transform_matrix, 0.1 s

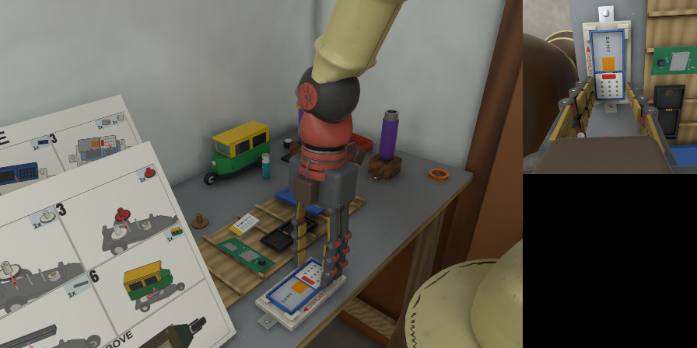R 322 104 42, -4 8 -100, 98 18 -3, 52. Camera -45 452 492, 72 -49 -49, -58 -82 -3
matrix: -0.175 0.984 -0.041 0.322 0.981 0.178 0.078 0.104 0.084 -0.026 -0.996 0.042; gripper: 0.052

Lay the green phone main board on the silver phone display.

matrix: -0.175 0.984 -0.041 0.328 0.980 0.178 0.091 0.107 0.097 -0.024 -0.995 0.055; gripper: 0.023
